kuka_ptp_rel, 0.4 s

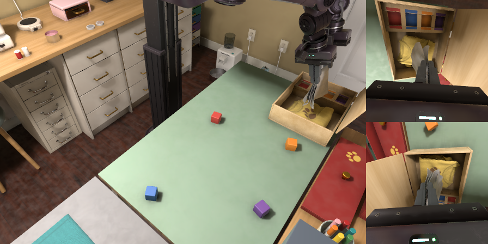R joints 92 13 -105 78 -62 -9 66, 591 1 217, 31 11 -94, -95 4 -31, 3. L joints 93 33 -106 87 -59 -7 50, 596 122 217, 29 -13 -95, 95 -4 30, 4. Torso joints 852. Base. Camera 688 -844 759, -44 54 -72, 79 62 -1

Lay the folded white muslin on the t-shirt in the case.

R: PTP_REL {A1 -1.36, A2 -4.04, A3 -1.28, A4 -10.88, A5 2.85, A6 1.64, A7 -6.15}
R: GRIP(5.0)
L: PTP_REL {A1 -1.75, A2 -4.22, A3 -0.25, A4 -9.48, A5 3.44, A6 0.74, A7 -4.92}
L: GRIP(6.0)
